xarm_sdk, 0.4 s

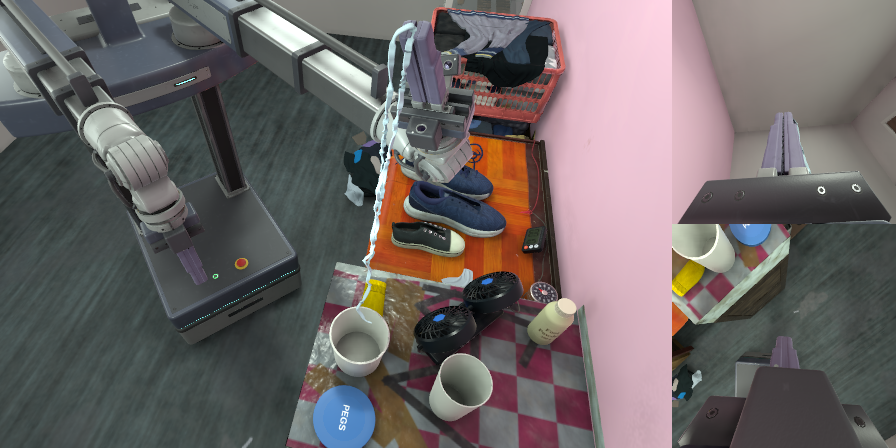R 600 -78 293, 21 0 -98, 0 -100 0, 0. L 787 173 735, 12 -46 88, -84 -52 -15, 1. Camera 1034 -57 912, -52 31 -80, 53 85 -1
right.set_servo_cartesian([600.4, -77.6, 292.8, -179.8, -12.2, 0.1])
right.set_gripper_position(0)
left.set_servo_cartesian([787.1, 173.4, 734.7, -9.8, -26.7, 126.1])
left.set_gripper_position(7)

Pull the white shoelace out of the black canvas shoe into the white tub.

right.set_servo_cartesian([600.6, -78.4, 292.7, -179.8, -12.2, 0.2])
right.set_gripper_position(2)
left.set_servo_cartesian([798.1, 140.8, 734.6, -9.7, -26.7, 123.9])
left.set_gripper_position(4)
